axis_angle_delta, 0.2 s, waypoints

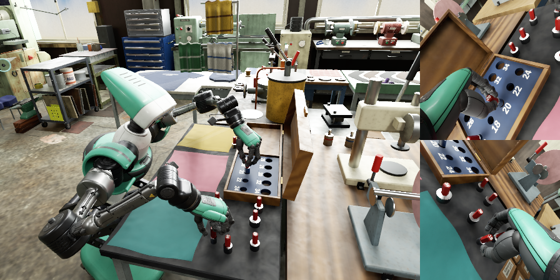R 548 -421 48, 0 0 -100, 92 39 0, 29, tips 15 24 124, 24 70 125, 6 68 125, -10 40 66, -21 39 59. L 626 -110 73, 2 -3 -100, -82 57 -3, 5, tips 15 -34 124, 24 -53 126, 6 -57 125, -10 -43 56, -22 -42 51. Base. Camera 643 -932 606, -16 87 -47, 99 16 -3

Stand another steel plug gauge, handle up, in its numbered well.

right position: 0.0 0.0 -0.1; gripper: 2.3; thumb: 0.0 0.3 0.0; index: 0.0 -0.3 0.0; middle: 0.0 -0.5 0.0; ring: 0.0 0.0 0.0; little: 0.0 0.0 0.0
left position: 0.0 0.0 -0.2; rotation: 0.91 0.40 -0.03 0.5; gripper: 0.0; thumb: 0.2 -1.4 -0.4; index: -0.2 0.7 -0.3; middle: 0.0 0.8 -0.4; ring: 0.0 0.0 0.0; little: 0.1 0.1 0.1
base: 0.0 0.0 0.0
